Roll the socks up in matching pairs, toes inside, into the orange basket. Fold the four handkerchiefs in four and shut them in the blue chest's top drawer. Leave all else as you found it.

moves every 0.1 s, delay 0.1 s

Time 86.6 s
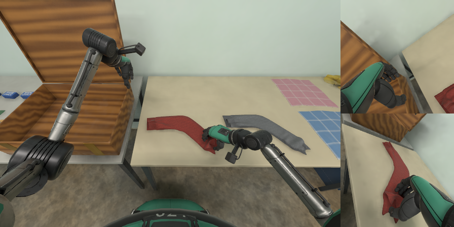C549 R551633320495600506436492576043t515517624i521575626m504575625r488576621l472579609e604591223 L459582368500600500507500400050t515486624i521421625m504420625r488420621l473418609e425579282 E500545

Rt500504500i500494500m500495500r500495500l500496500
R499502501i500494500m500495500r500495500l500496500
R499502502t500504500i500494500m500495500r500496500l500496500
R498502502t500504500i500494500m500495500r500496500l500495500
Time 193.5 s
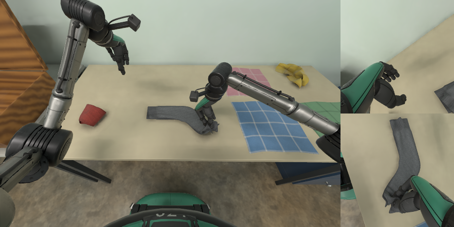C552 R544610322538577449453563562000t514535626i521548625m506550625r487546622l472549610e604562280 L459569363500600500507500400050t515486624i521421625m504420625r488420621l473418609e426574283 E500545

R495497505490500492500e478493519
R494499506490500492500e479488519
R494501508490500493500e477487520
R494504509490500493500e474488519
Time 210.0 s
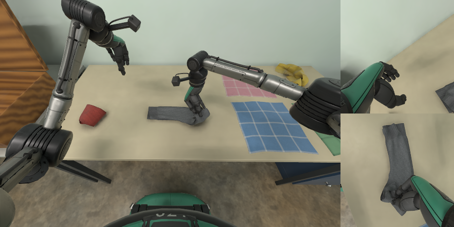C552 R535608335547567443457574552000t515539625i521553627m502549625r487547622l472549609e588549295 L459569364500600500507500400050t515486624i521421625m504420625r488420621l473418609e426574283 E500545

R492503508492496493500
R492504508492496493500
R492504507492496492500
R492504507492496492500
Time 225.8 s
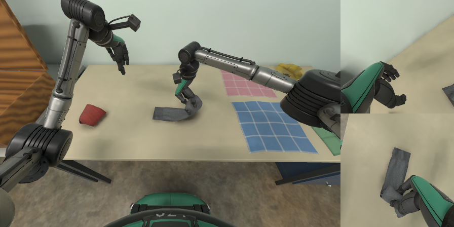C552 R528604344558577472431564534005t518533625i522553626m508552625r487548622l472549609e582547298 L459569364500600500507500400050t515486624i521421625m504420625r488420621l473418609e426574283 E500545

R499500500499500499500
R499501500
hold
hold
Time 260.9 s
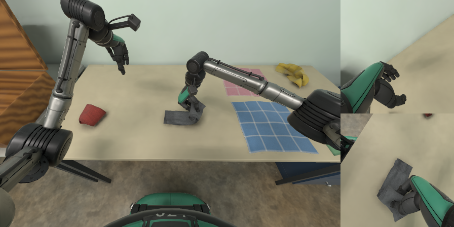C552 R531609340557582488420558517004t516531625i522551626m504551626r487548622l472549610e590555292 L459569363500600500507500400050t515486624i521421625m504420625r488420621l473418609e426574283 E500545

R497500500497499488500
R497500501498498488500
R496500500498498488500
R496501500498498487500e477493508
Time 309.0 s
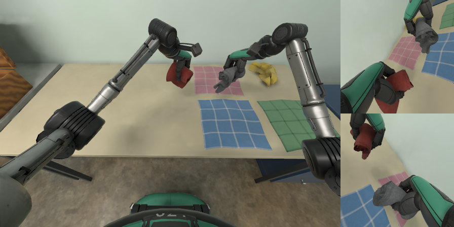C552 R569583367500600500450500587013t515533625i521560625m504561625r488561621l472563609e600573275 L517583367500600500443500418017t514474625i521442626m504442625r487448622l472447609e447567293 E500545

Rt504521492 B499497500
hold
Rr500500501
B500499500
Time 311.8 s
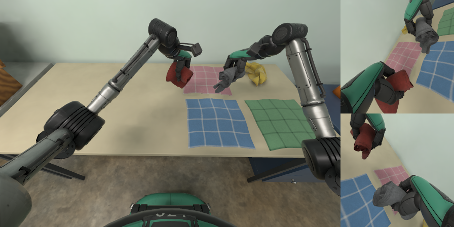C552 R569583367501600500450500587013t515532625i521560625m504560625r488561622l472563609e600573275 L517583368500600500443500418017t514474625i521442626m504442625r487448622l472447609e447567293 E500545

Ri499486495r499499500 B500492500
B500491500
Rr500499500 B499491500
B499490500
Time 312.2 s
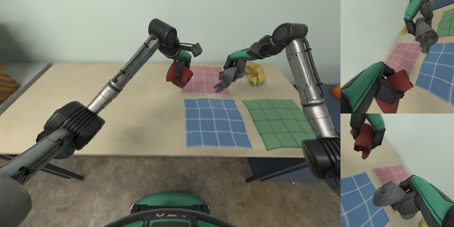C552 R569583367501600500450500587013t515533625i521560625m504560625r487561622l472563609e600573275 L517583367500600500443500418017t514474625i521442626m504442625r487448622l472447609e447567293 E500545

Ri499486494 B499489500
B499489500
B499490500
B499490500
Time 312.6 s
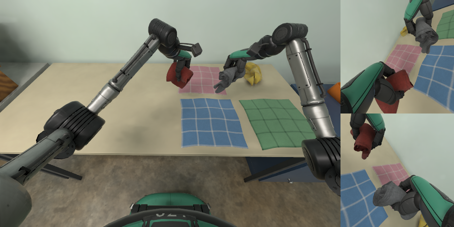C552 R569583367500600500450500587013t515533625i521560625m504560625r487561622l472563609e600573275 L517583368500600500443500418017t514474625i521442626m504442625r487448622l472447609e447567293 E500545

B499490500
B499491500
Ri499486495 B499492500
Rm500493496 B499493500
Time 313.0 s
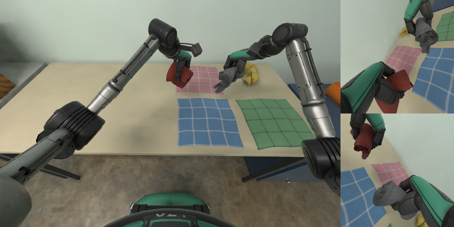C552 R569583367500600500450500587012t515533625i521560625m504560625r487561622l472563609e600573275 L517583368500600500443500418017t514474625i521442626m504442625r487448622l472447609e447567293 E500545

Rr501500499 B500494500
Rt505521492 B500495500
hold
Rm500492497 B500498500
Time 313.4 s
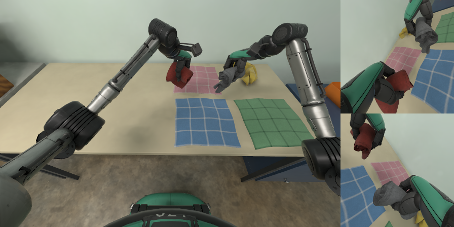C552 R569583367500600500450500587013t515533625i521561625m504561625r488561621l472563609e600573275 L517583368500600500443500418017t514474625i521442626m504442625r487448622l472447609e447567293 E500545

hold
B500498501
Ri500485495r499499500 B499497500
B499496500
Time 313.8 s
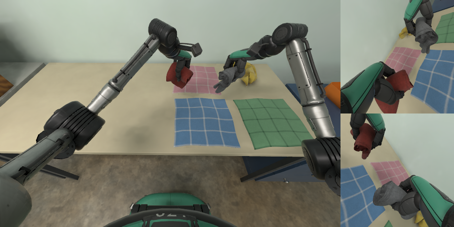C552 R569583367500600500450500587012t515533624i521561625m504560625r488561621l472563609e600573275 L517583367500600500443500418017t514474625i521442626m504442625r487448622l472447609e447567293 E500545

B499495500
Rr500499501 B500493500
Rm501492498 B499491500
B499490500
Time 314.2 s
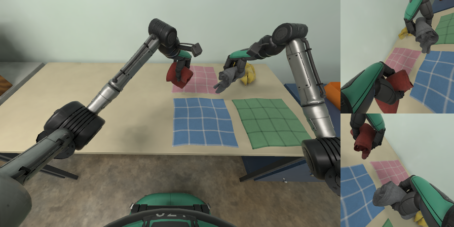C552 R569583367501600500450500587012t515533624i522560626m504560625r487561622l472563609e600573275 L517583368500600500443500418017t514474625i521442626m504442625r487448622l472447609e447567293 E500545

Ri498485494 B499490500
Rt504521493 B500490500
Rr501500499 B499490500
B499489500
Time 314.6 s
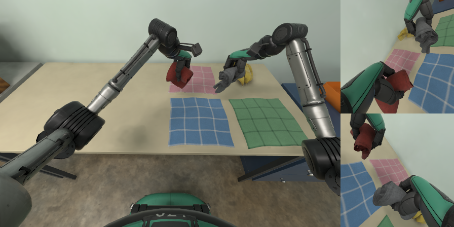C552 R569583367500600500450500587012t515533625i521560625m504560626r487560622l472563609e600573275 L517583368500600500443500418017t514474625i521442626m504442625r487448622l472447609e447567293 E500545

Rm500493496 B499490500
B499490500
B499491500
Rr499500500 B499492501
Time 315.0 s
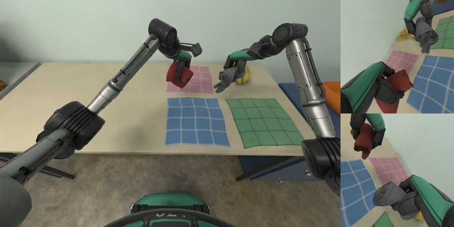C552 R569583367500600500450500587012t515532625i521560625m504560625r488561621l472563609e600573275 L517583367500600500443500418017t514474625i521442626m504442625r487448622l472447609e447567293 E500545

Rt504522493i499486495 B500493500
B500494500
B500496500
Rm500493497
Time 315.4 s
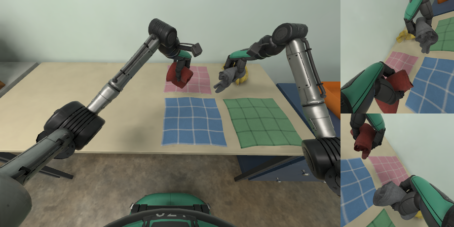C552 R569583367501600500450500587013t515533625i520560625m504560625r487561621l472563609e600573275 L517583368500600500443500418017t514474625i521442626m504442625r487448622l472447609e447567293 E500545

Rt505522492i500486494
B499499500
B499497500
B500496500
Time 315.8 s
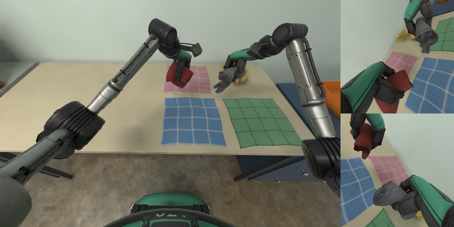C552 R570583367501600500450500587012t515533625i520560625m503560625r487561621l472563609e600573275 L517583367500600500443500418017t514474625i521442626m504442625r487448622l472447609e447567293 E500545

Ri500485495 B500495500
Rm501493497 B499494500
Ri500485495 B499493500
B500492500
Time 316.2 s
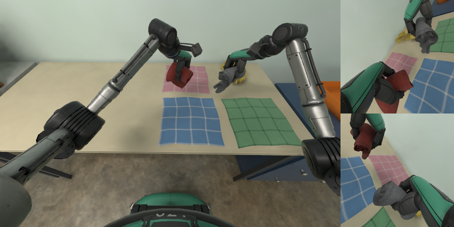C552 R569583367500600500450500587012t515533625i521561625m504560625r487561621l472563609e600573275 L517583367500600500443500418017t514474625i521442626m504442625r487448622l472447609e447567293 E500545

Rt504521492 B500491500
Rm500493497r501500500 B499490500
B499489500
B499489500
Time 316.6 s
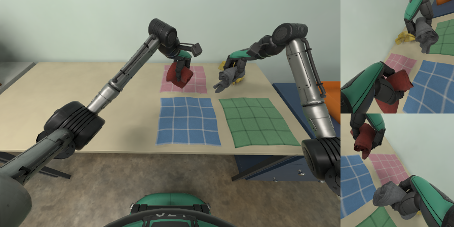C552 R569583367500600500450500587012t515533625i522560625m504561625r487561622l472563609e600573275 L517583367500600500443500418017t514474625i521442626m504442625r487448622l472447609e447567293 E500545

B499490500
Rr500499500 B499490500
B499490500
Rt504521493 B499490500
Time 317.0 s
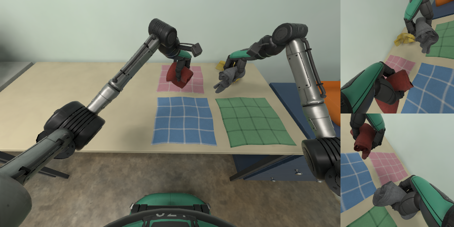C552 R569583367500600500450500587012t515533624i522560625m504561625r488561622l472563609e600573275 L517583368500600500443500418017t514474625i521442626m504442625r487448622l472447609e447567293 E500545

Rr499499500 B499491500
B499492500
B499493500
B500494501
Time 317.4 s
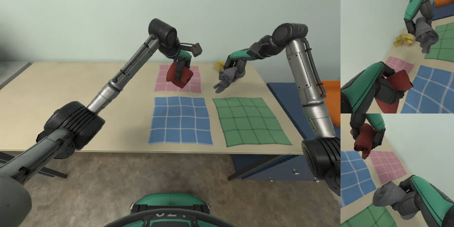C552 R569583367500600500450500587013t515533625i522560625m504560625r487561622l472563609e600573275 L517583367500600500443500418017t514474625i521442626m504442625r487448622l472447609e447567293 E500545

B500496500
Ri498486494 B500497500
Rr501500500
hold
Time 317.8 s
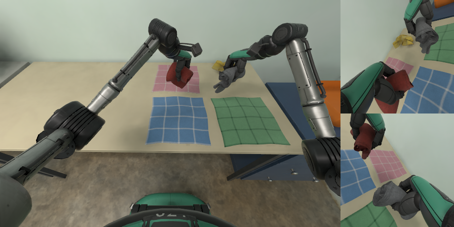C552 R569583367500600500450500587013t515533625i521560625m504560625r487561622l472563609e600573275 L517583367500600500443500418017t514474625i521442626m504442625r487448622l472447609e447567293 E500545

B500499500
B500497500
Rr500500499 B499495500
B499494500
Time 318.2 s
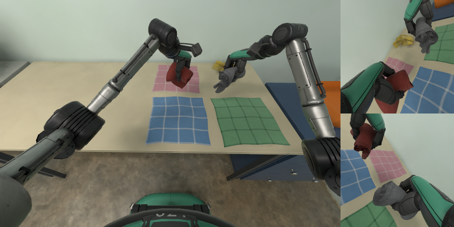C552 R570583367501600500450500587013t515533625i520560625m504560625r488561622l472563609e600573275 L517583367500600500443500418017t514474625i521442626m504442625r487448622l472447609e447567293 E500545

B499493500
B500492500
B499491500
Ri500485495m501493498 B499490500
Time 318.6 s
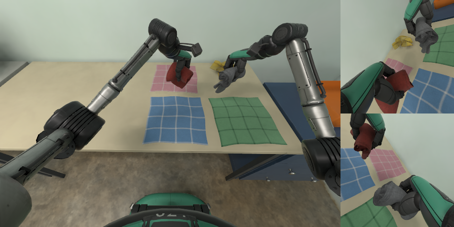C552 R569583367500600500450500587013t515533625i520560625m504560625r488561621l472563609e600573275 L517583368500600500443500418017t514474625i521442626m504442625r487448622l472447609e447567293 E500545

B499490500
Rr499499500 B499490500
Rt504522493m500493497 B499489500
Rr500499501 B499489500
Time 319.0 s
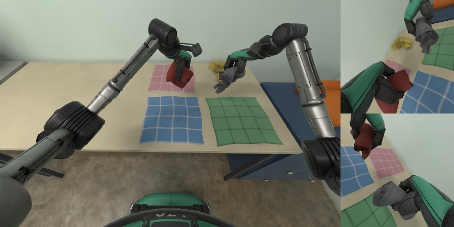C552 R569583367500600500450500587013t515533625i521560625m505560626r488561621l472563609e600573275 L517583367500600500443500418017t514474625i521442626m504442625r487448622l472447609e447567293 E500545

B499490500
B499491500
B500491500
B500492500
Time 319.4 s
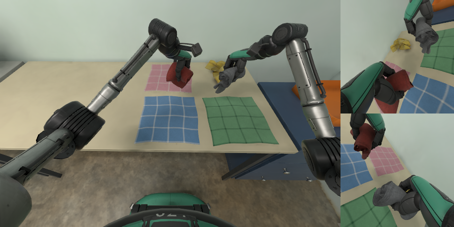C552 R569583367500600500450500587013t515533625i521560626m504560626r487561622l472563609e600573275 L517583367500600500443500418017t514474625i521442626m504442625r487448622l472447609e447567293 E500545

Rr500499499 B499493500
B499494500
Rm500493496 B500496500
B500497500
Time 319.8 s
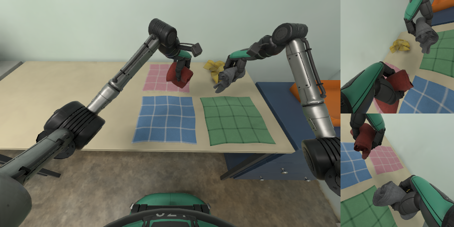C552 R569583367500600500450500587013t515533625i521560626m504560626r487560622l472563609e600573275 L517583367500600500443500418017t514474625i521442626m504442625r487448622l472447609e447567293 E500545

hold
Ri498486494
Rt504521492 B500499500
hold
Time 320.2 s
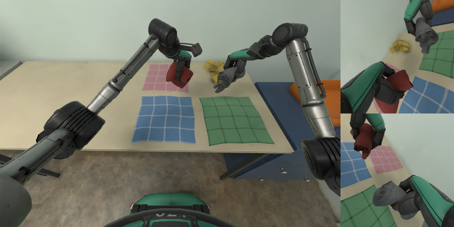C552 R569583367500600500450500587013t515533625i521560625m504561625r487560621l472563609e600573275 L517583367500600500443500418017t514474625i521442626m504442625r487448622l472447609e447567293 E500545

hold
Rm500493497 B500499500
Ri501485495 B500497500
Rr501500500 B500496500
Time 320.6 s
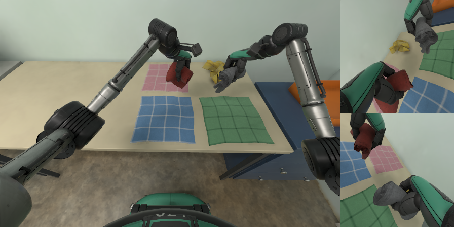C552 R569583367500600500450500587012t514533624i519560625m504560625r487560621l472563609e600573275 L517583367500600500443500418017t514474625i521442626m504442625r487448622l472447609e447567293 E500545

B500495500
B500494500
Rm501493498 B500492500
Rr499500500 B500491500
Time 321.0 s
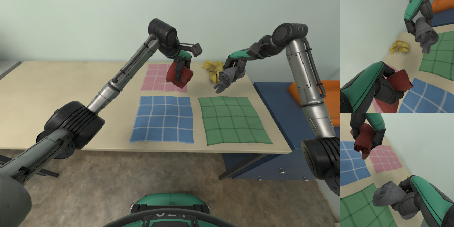C552 R569583367500600500450500587012t515533624i522560625m504560625r488561621l472563609e600573275 L517583367500600500443500418017t514474625i521442626m504442625r487448622l472447609e447567293 E500545

B500491500
B500491500
B500490500
Rm500493497 B500489500
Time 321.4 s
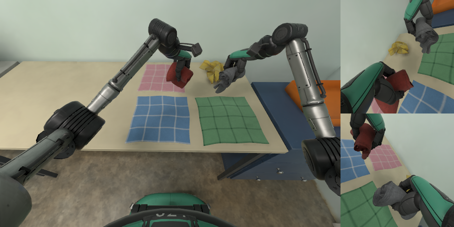C552 R569583367500600500450500587013t515533624i522560625m504561626r487561622l472563609e600573275 L517583367500600500443500418017t514474625i521442626m504442625r487448622l472447609e447567293 E500545

B500489500
B500489500
B500489500
B500490500
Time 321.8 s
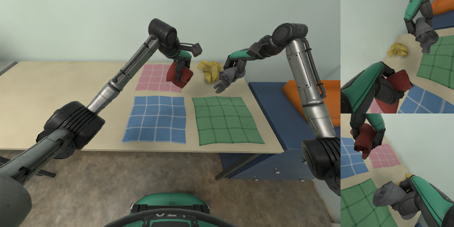C552 R569583367500600500450500587013t515533624i522560625m504561625r487561622l472563609e600573275 L517583367500600500443500418017t514474625i521442626m504442625r487448622l472447609e447567293 E500545

Ri498486494 B500490500
B500491500
B500492500
Rm500493497 B500493500
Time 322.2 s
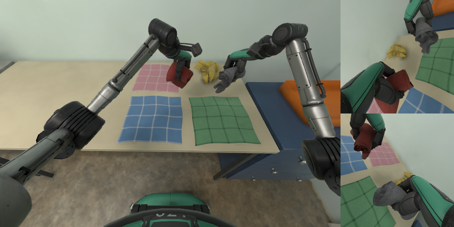C552 R569583367500600500450500587012t515533624i520560625m504560625r487561622l472563609e600573275 L517583367500600500443500418017t514474625i521442626m504442625r487448622l472447609e447567293 E500545

B500493500
B500495500
B500496500
Ri500485495
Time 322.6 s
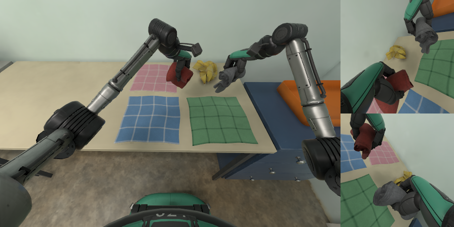C552 R569583367500600500450500587012t515533624i520560625m504560625r487561622l472563609e600573275 L517583367500600500443500418017t514474625i521442626m504442625r487448622l472447609e447567293 E500545

hold
Rt505522493
hold
hold
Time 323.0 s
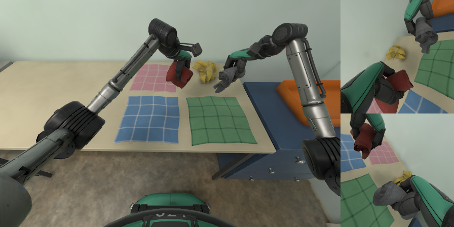C552 R569583367500600500450500587012t515533624i520560625m504560625r487561622l472563609e600573275 L517583367500600500443500418017t514474625i521442626m504442625r487448622l472447609e447567293 E500545

Rm501493497
hold
hold
Rt505521493
hold
hold
Ri500485495
Ri500485494
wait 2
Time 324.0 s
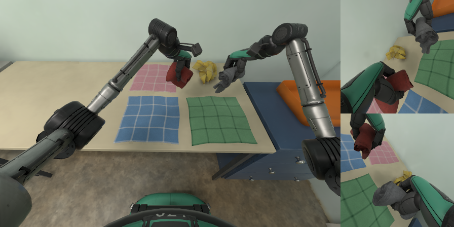C552 R569583367500600500450500587012t515533625i522560625m505560625r488561622l472563609e600573275 L517583367500600500443500418017t514474625i521442626m504442625r487448622l472447609e447567293 E500545

Rr501499500
hold
Rt504521492
Rm499493496
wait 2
Rm501493497r499500499
hold
Rt502512497i499493498m501498499r500496500l500496500 Lt501492499i500504499m500502500
Rt501510497i499495498r500494500l500494500 Lt501488498i500507498m500503499
Rt501511497m500498499r500495500 Lt501487497
Rt501511497i499494498 Lt502487497i499508498m501503499r501503500l500501500
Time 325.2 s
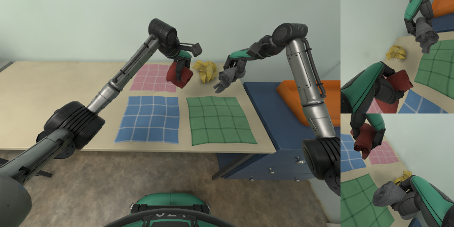C552 R569583367500600500450500587014t515532625i521561626m504561625r487559622l472560609e600573275 L517583367500600500443500418015t514473625i521443626m504443626r487448622l472447609e447567293 E500545

hold
hold
Ll500501500
Lt502487497m500503498
hold
Lm500503499
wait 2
B500496500
B500487500
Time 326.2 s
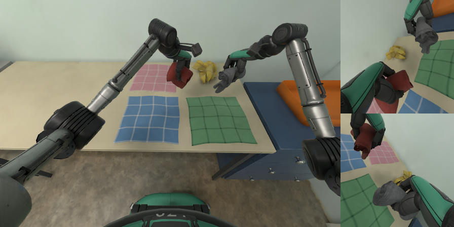C552 R569583367500600500450500587015t515532625i521562626m504561625r487557622l472557609e600573275 L517583367500600500443500418013t514472625i521443626m504444626r487448623l472448609e447567293 E500545

B499480500
B499483500
hold
B500498500
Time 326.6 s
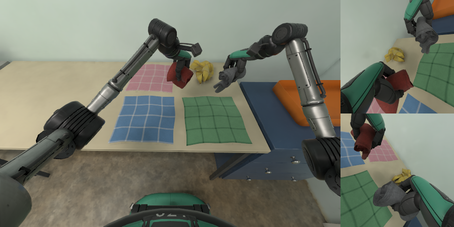C552 R569583367500600500450500587015t515532625i521562626m504561625r487557622l472557609e599573275 L517583367500600500443500418013t514472625i521443626m504444626r487448623l472448609e446567293 E500545

hold
B500499500
B500497500
B500496500
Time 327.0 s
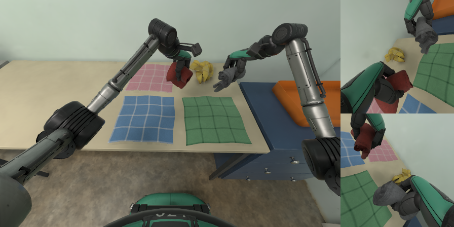C552 R570583367501600500450501587015t515532625i521562626m504561625r487557622l472557609e601573275 L517583368501600500443500418013t514472625i521443626m504444626r487448623l472448609e448567293 E500545

B500496500
B500496500
B500495500
B500495500
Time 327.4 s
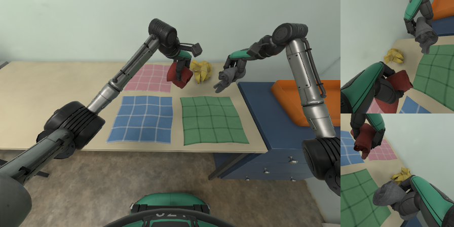C552 R569583367500600500450500587015t515532625i521562626m504561625r487557622l472557609e600573275 L517583367500600500443500418013t514472625i521443626m504444626r487448623l472448609e447567293 E500545

B500494500
B499493500
B499493500
B500493500
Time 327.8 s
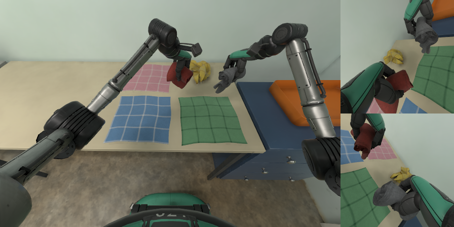C552 R569583367500600500450500587015t515532625i521562626m504561625r487557622l472557609e600573275 L517583367500600500443500418013t514472625i521443626m504444626r487448623l472448609e447567293 E500545

B500492500
B500491500
B500491500
B500490500
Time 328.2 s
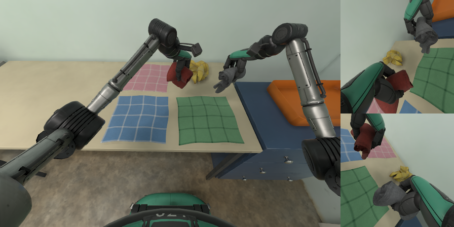C552 R569583367501600500450500587015t515532625i521562626m504561625r487557622l472557609e600573275 L517583367500600500443500418013t514472625i521443626m504444626r487448623l472448609e447567293 E500545

B499490500
B499490500
B500490500
B500489500
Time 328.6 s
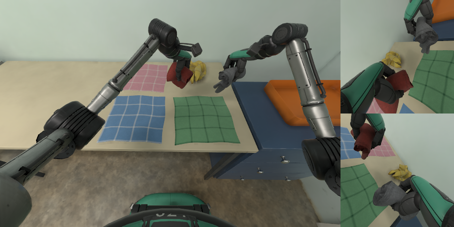C552 R569583367500600500450500587015t515532625i521562626m504561625r487557622l472557609e600573275 L517583367500600500443500418013t514472625i521443626m504444626r487448623l472448609e447567293 E500545

B499489500
B499489500
B500489500
B500489500
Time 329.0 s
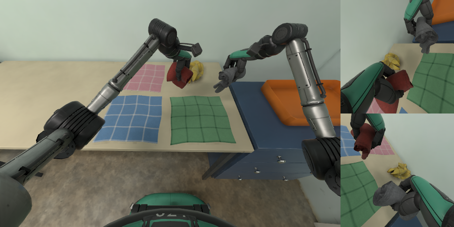C552 R569583367500600500450500587015t515532625i521562626m504561625r487557622l472557609e600573275 L517583367500600500443500418013t514472625i521443626m504444626r487448623l472448609e447567293 E500545

B500489500
B500489500
B499488500
B499488500
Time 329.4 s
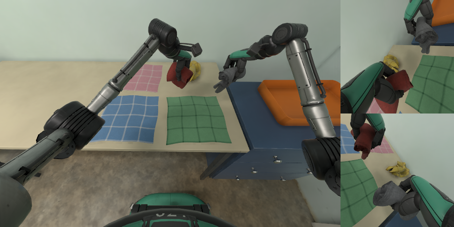C552 R569583367500600500450500587015t515532625i521562626m504561625r487557622l472557609e600573275 L517583367500600500443500418013t514472625i521443626m504444626r487448623l472448609e447567293 E500545

B500489500
B500489500
B499489500
B499489500
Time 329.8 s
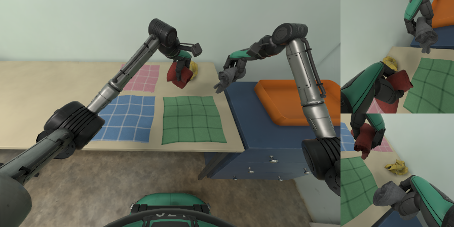C552 R569583367500600500450500587015t515532625i521562626m504561625r487557622l472557609e600573275 L517583368500600500443500418013t514472625i521443626m504444626r487448623l472448609e447567293 E500545

B500490500
B500490500
B500490500
B500490500
